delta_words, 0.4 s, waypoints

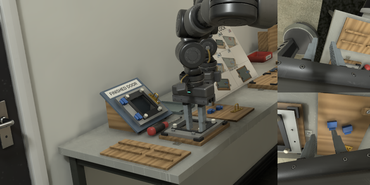R 214 503 1594, 0 100 -1, 36 1 93, 38. L 113 441 1178, 0 100 0, -79 0 62, 31. Base. Camera 560, -3 27 96, 99 11 0

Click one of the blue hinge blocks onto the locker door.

R right 3 down 13 away 27 cw 7 L right 0
